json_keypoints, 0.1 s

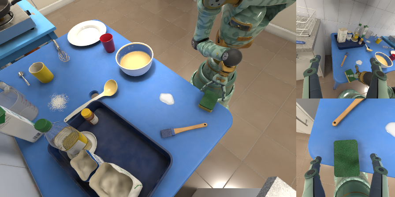R 286 -136 796, 42 -26 -87, -53 -85 0, 83, tips 0 -50 96, 0 49 97. L 341 15 1123, 41 -83 -38, -86 -49 16, 83, tips 0 50 96, 0 -49 97. Camera 651 -370 1397, -50 -7 -86, -2 100 -7
{"right": {"points": [235.8, -104.9, 899.7, 313.6, -92.7, 795.5, 259.0, -180.2, 795.6], "thumb": [0.0, -49.6, 96.4], "index": [0.0, 49.0, 96.8]}, "left": {"points": [292.4, 114.0, 1169.3, 297.2, -10.9, 1131.5, 385.5, 40.0, 1115.4], "thumb": [0.0, 49.7, 96.4], "index": [0.0, -49.4, 96.7]}}

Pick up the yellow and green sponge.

{"right": {"points": [235.3, -106.0, 873.2, 313.1, -93.7, 769.0, 258.5, -181.2, 769.0], "thumb": [0.0, -49.5, 96.5], "index": [0.0, 49.0, 96.9]}, "left": {"points": [292.3, 113.8, 1169.4, 297.2, -11.1, 1131.5, 385.5, 39.8, 1115.5]}}
